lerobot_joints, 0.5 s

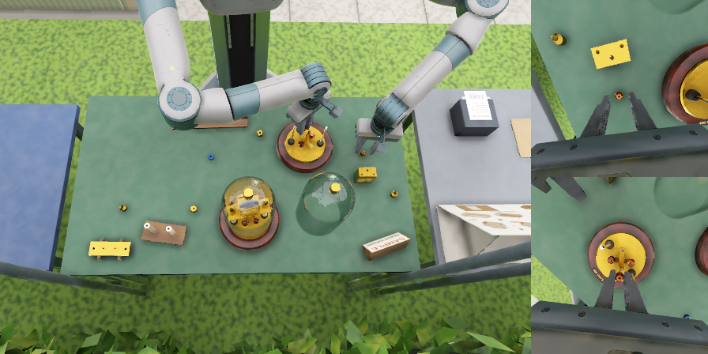R joints 80 -1 -92 100 -102 89 -112, 461 144 107, 1 1 -100, 55 -83 0, 18. L joints 94 56 -120 111 82 -64 44, 534 349 42, 0 -1 -100, -21 -98 1, 40. Torso joints 738. Base. Camera 987 -85 1189, -33 8 -94, 14 99 3
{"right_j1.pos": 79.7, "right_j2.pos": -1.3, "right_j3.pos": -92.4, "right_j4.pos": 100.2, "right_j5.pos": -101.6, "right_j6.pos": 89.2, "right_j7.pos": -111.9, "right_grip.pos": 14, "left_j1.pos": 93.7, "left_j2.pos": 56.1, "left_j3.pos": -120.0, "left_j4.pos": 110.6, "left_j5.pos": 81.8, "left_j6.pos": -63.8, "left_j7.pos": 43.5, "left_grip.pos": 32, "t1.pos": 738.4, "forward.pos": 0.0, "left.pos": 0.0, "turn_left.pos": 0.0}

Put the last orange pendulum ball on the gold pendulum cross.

{"right_j1.pos": 78.0, "right_j2.pos": -1.3, "right_j3.pos": -94.1, "right_j4.pos": 99.3, "right_j5.pos": -103.6, "right_j6.pos": 87.7, "right_j7.pos": -112.4, "right_grip.pos": 0, "left_j1.pos": 91.2, "left_j2.pos": 55.3, "left_j3.pos": -120.2, "left_j4.pos": 109.1, "left_j5.pos": 80.1, "left_j6.pos": -61.9, "left_j7.pos": 43.7, "left_grip.pos": 32, "t1.pos": 738.4, "forward.pos": -0.1, "left.pos": 0.1, "turn_left.pos": 0.0}
